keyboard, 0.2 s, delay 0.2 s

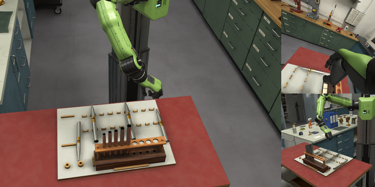R 102 959 1018, -6 98 17, 100 7 -4, 24, tips 15 27 124, 24 66 125, 6 67 125, -10 40 66. Base. Camera 2167, 4 68 73, 100 -6 0

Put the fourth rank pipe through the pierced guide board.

> d2 w9 q3
